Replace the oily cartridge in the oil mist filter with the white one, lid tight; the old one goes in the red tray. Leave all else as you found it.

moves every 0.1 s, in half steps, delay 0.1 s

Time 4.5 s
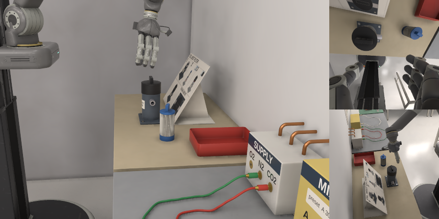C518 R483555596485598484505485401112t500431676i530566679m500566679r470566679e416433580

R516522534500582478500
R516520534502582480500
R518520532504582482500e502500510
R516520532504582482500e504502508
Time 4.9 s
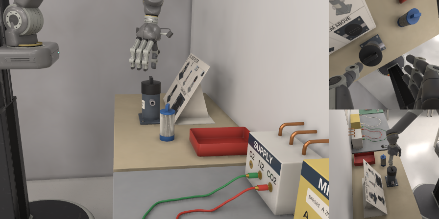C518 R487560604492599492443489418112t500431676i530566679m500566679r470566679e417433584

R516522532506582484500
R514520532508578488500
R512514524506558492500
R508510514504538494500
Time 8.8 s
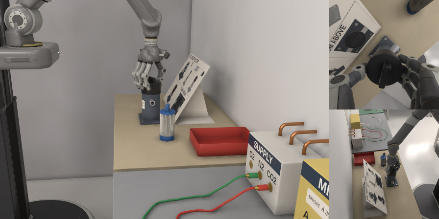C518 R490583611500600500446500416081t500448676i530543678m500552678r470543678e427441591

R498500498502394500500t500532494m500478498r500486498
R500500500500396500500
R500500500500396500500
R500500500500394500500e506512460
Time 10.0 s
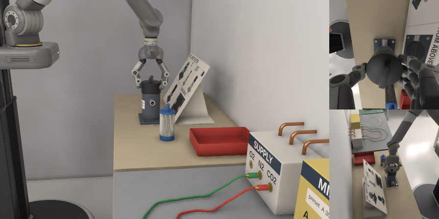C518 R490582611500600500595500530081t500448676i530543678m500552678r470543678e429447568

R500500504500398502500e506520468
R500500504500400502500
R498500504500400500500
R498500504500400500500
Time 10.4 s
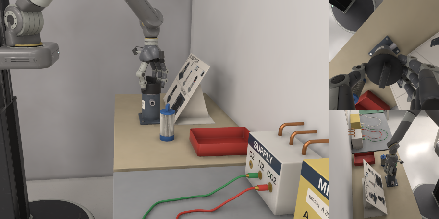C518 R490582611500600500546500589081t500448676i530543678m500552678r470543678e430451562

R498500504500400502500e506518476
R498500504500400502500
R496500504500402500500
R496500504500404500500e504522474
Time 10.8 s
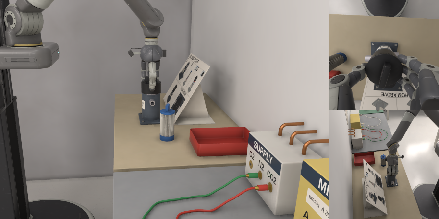C518 R491582611500600500470500595081t500448676i530543678m500552678r470543678e431455557

R496500502500406500500e506526470
R496500502500406500500
R496500502498404500500
R496500502500404500500e502514486
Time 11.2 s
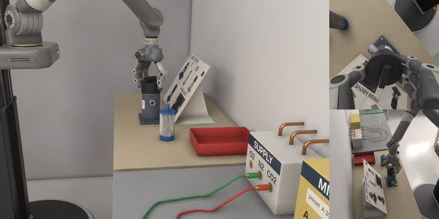C518 R491582611500600500414500550081t500448676i530543678m500552678r470542678e432459553

R496500502500406500500e504530470
R496500500500406500500e506538464
R498500500500408500500t500526496i500489498m500483498r500489498e504532472
R498500500500434500500t500510499i500496499m500493499r500496499
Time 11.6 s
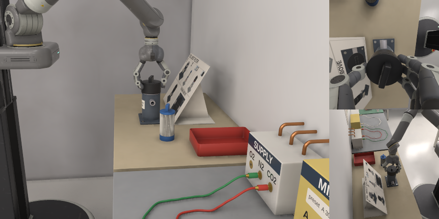C518 R490582611500600500401500488081t500448676i530543678m500552678r470542678e433464547

R498500500500464500500t500499500i500501500m500501500r500501500
R498500500500484500500t500498500i500502500m500502500r500502500
Rt500497500i500503500m500503500r500503500
Rt500497500i500504500m500504500r500504500
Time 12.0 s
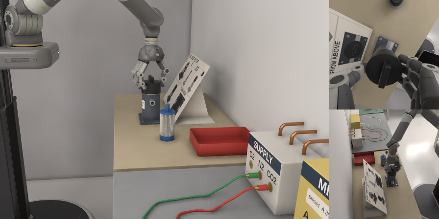C518 R490582611500600500411500455085t500445676i530544678m500553678r470544678e433466546

Rt500491500i500514500m500509500r500515500
Rt500491500m500505500r500513500
Rt500496500m500501500
hold
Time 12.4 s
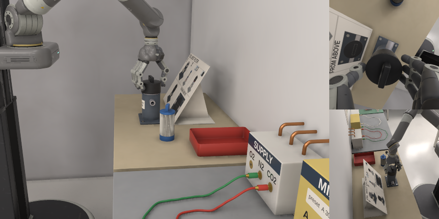C518 R490582611500600500411500455099t500438676i530555678m500560678r470556678e433466546

R500500500500516500500t500502500
R500500500500542500500e500500500
R500500500500568500500e498478520
R498502500500588500500e492442556
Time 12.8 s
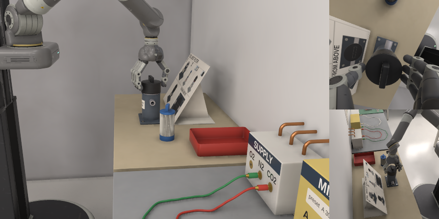C518 R490582611500600500405500469098t500438676i530558678m500559678r470558678e433466546

R498500502500598500500e488426580
R500496502500600500500e490444568
R502496498500600500500
R502500496500600500500
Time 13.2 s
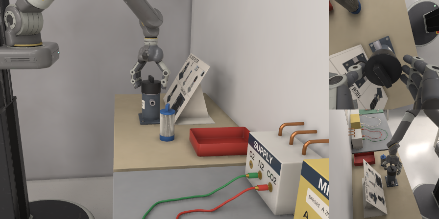C518 R490582612500600500408500540097t500439676i530559678m500559678r470558678e431453560

R500500500500598500500
R498498502500598500500
R498498500500600500500e496486524
R500500500500602500500
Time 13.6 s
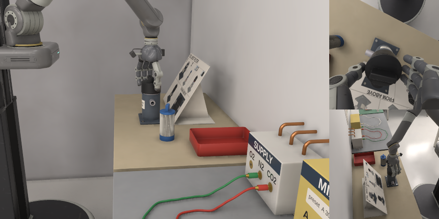C518 R490582611500600500471500596097t500439676i530559678m500559678r470558678e430448567

R500500500500604500500
R500500502500604500500
R498500500500604500500
R500500498500604500500e496490526
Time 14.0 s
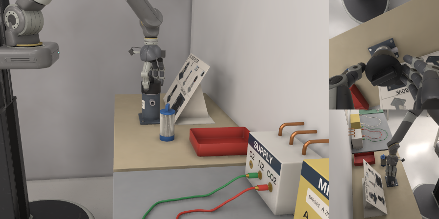C518 R490582611500600500540500592097t500439676i530559678m500559678r470558678e429445573

R500500500500604500500
R500498500500604500500
R500498500500604500500
R500500500500604500500
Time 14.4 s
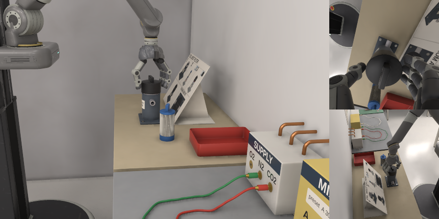C518 R490582611500600500597500524097t500439676i530559678m500559678r470558678e428442582

R500500500500604500500
R500500500500604500500
R500500500500604500500e496494528
R500498500500604500500
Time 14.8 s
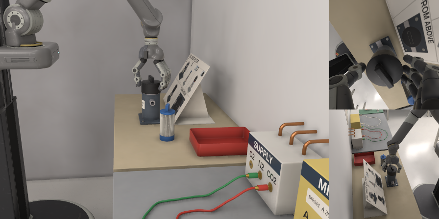C518 R490582611500600500584500446097t500439676i530559678m500559678r470558678e427441589

R500500500500604500500
R500500500500604498500
R500500500500604500500
R498500500500604500500
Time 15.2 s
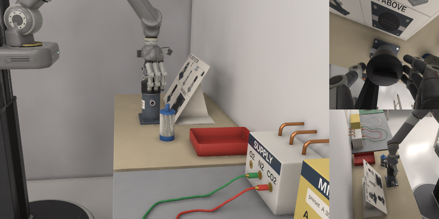C518 R490582611500600500529500404097t500439676i530559678m500559678r470558678e426440595

R500500500498604500500e494498534
R500500500498604500500
R500500500500604500500
R500500500500604500500
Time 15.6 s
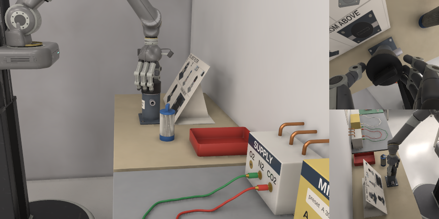C518 R490582611500600500442500419097t500439676i530559678m500559678r470558678e424440605

R500500500498592500500t500505500i500495500m500495500r500495500
R500500500498560500500
R500500500500530500500i500495500m500495500r500495500
Ri500495500m500495500r500495500
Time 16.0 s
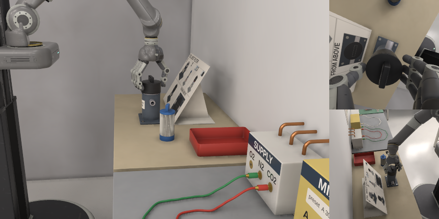C518 R490582611500600500406500465090t500442676i530555678m500555678r470555678e423440611

R500500498500502500500t500502500i500495500m500495500r500495500
Rt500502500m500501500
Rt500505500m500501500
R500500500500492500500t500509500i500496500m500495500r500496500
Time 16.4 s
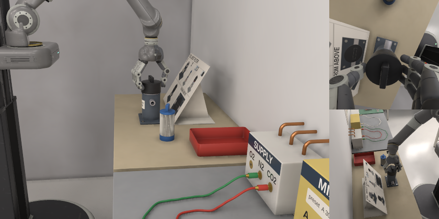C518 R490582611500600500406500467087t500444676i530550678m500554678r470550678e423440611

R498500500500468500500t500520498i500490499m500488499r500490499
R498500500500440500500t500528496i500486499m500483499r500486499e502496474
R498500500500416500500t500523497i500491499m500486499r500491499
R498498498500400500500t500520497
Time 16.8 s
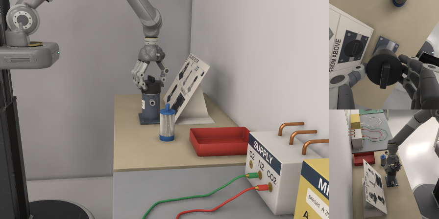C518 R490582611500600500421500439083t500447676i530544678m500554678r470544678e424440606

R498498498500394500500t500514499i500496500m500489500r500495500
R498498498500394500500t500510499i500498500m500491499r500497500
R498498498500396500500t500507500i500499500m500492500r500499500e504500456
R500498498500396500500t500505500i500499500m500493500r500499500
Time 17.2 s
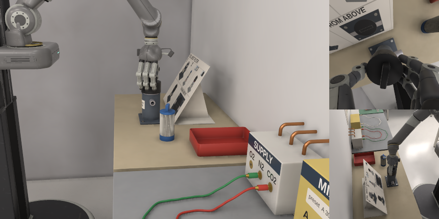C518 R490582611500600500480500402083t500447676i530545678m500554678r470545678e425440601

R500498500502396500500t500504500i500500501m500494500r500499500
R500500500500396500500t500504500i500501500r500501500
R500500500500396500500
R500500500500396500500t500505500i500499500m500493500r500499500
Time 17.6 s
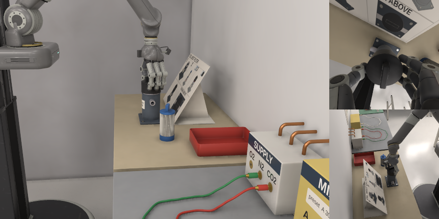C518 R490582611500600500557500418085t500446676i530546678m500554678r470546678e426440592

R500500500500394500500t500506500m500492500
R500500502500394500500t500507500i500498500r500498500e508510460
R500500502500396502500
R500500502500396502500t500506500
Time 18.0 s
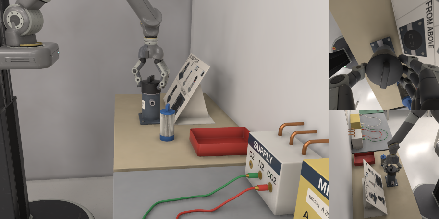C518 R490582611500600500600500495084t500447676i530546678m500554678r470546678e427442582

R500500502500396500500m500493500
R500500502500396500500t500505500i500499500
R500500502500396500500r500499500
R500500502500396502500m500492500
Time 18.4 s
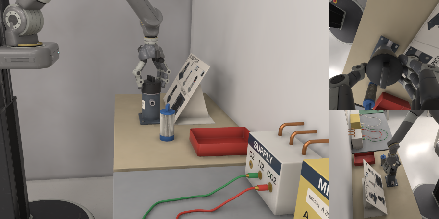C518 R490582611501600500573500569084t500446676i530545678m500554678r470546678e428444575

R498500502500394502500t500507500e506518460
R498500502500394500500
R498500502500396500500t500508499i500498500m500493499
R498500502500396502500r500498500
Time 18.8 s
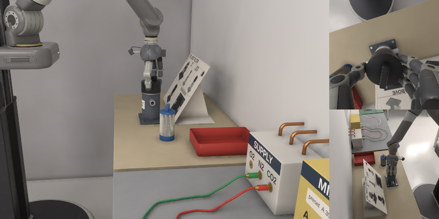C518 R490581611501600500510500600084t500446676i530545678m500553679r470545678e429447569

R498500502500398502500i500499500
R498500502500400500500t500507500r500499500
R496500502500402500500m500494500e504516472
R498500500500402500500t500505500i500501500m500495500r500501500
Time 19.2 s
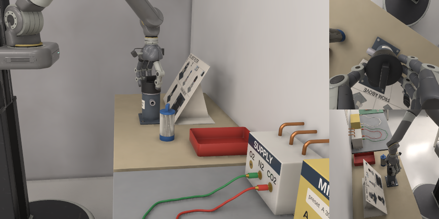C518 R490581611500600500429500570084t500445676i530544678m500553678r470545678e430451562

R498500500500400500500
R498500500500400500500t500507500m500494500r500500499e504526468
R498500500500400502500t500509500i500499500r500498500e510550440
R498500500500402500500t500508500e512570426
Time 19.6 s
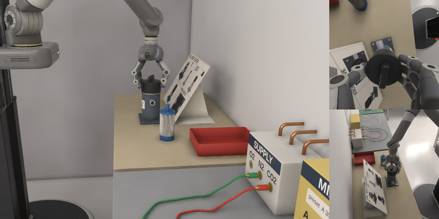C518 R490581611500600500401500510085t500445676i530545678m500553678r470545678e431455557

R498500500500428500500t500503500m500498500r500499500e508554446
R498500500500460500500t500499500i500501500m500501500r500501500
R498500500500484500500t500498500i500502500m500502500r500503500
Rt500496500i500504500m500503500r500504500
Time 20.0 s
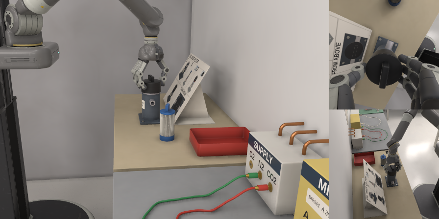C518 R490581611500600500411500455086t500444676i530545678m500554678r470545678e433465546

R500500500t500495500i500505500m500504500r500505500
Rt500493500i500513500m500506500r500512500
Rt500496500i500511500m500503500
Rt500499500
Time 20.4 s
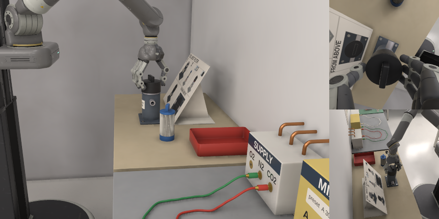C518 R490581611500600500411500455097t500439676i530554678m500559678r470554678e433465546

R500500500500512500500
R500500500500536500500
R500500500500564500500e498482518
R498500500500588500500e494452550
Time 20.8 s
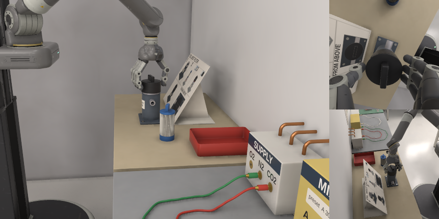C518 R490581611500600500404500473098t500438676i530559678m500559678r470559678e432463548

R498500500500600500500e488428582
R500498502500602500500e488440574
R502496500500600500500
R502498496500600500500
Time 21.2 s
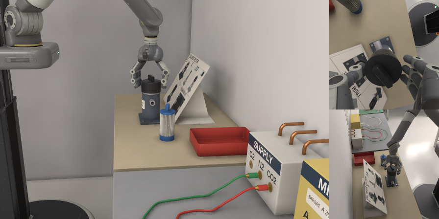C518 R490582612500600500408500538098t500438676i530559678m500559678r470559678e430452560

R500500498500600500500
R500500502500598500500
R498500500500600500500
R500498498500602500500
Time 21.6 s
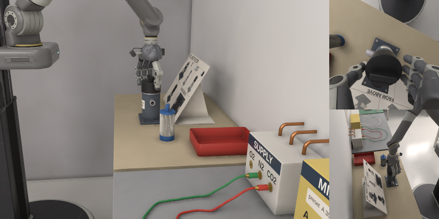C518 R490581611500600500470500595098t500438676i530559678m500559678r470559678e429447569

R500498500500604500500e496488524
R500500500500604500500
R498500498500604500500
R500500500500604500500
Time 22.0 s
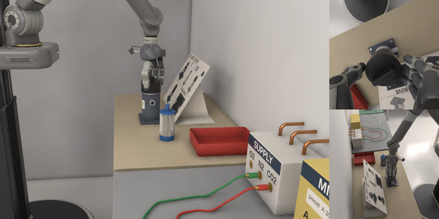C518 R490581611500600500548500588098t500438676i530559678m500559678r470559678e428444575

R500500502500606500500
R500500500500606500500
R500498500500604500500
R500498500500604500500
